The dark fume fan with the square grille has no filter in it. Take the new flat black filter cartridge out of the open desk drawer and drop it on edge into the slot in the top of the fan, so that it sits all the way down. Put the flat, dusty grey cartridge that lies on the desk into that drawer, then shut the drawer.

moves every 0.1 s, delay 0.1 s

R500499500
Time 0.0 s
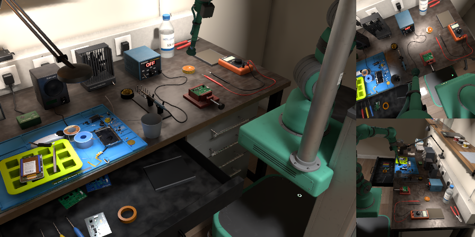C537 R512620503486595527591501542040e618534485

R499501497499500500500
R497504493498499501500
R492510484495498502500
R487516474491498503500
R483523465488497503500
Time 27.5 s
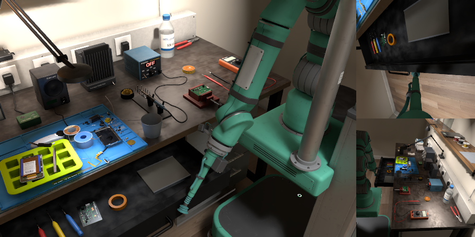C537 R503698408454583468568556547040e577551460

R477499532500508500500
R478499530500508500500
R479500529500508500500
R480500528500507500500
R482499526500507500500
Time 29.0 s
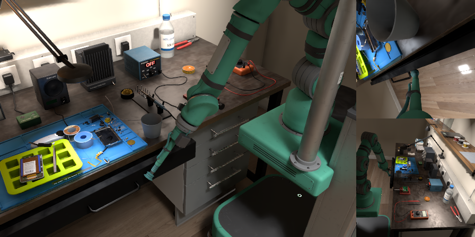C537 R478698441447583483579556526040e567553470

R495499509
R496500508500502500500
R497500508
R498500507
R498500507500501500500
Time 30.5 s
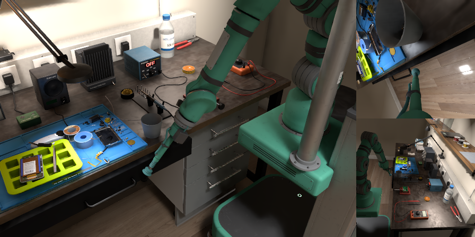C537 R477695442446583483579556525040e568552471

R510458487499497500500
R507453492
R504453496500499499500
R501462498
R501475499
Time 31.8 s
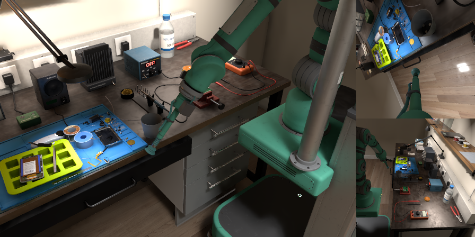C537 R481668436448583481578556528040e588540476

hold
hold
hold
hold
hold
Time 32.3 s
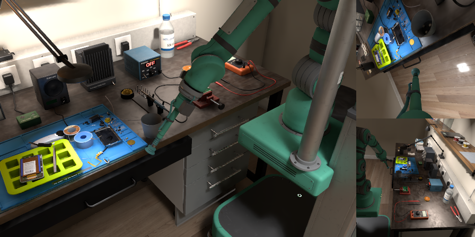C537 R481668437448583481578556528040e588540476

hold
hold
hold
hold
hold
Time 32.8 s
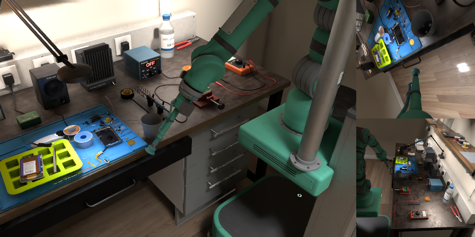C537 R481668437448583481578556528040e588540476

done
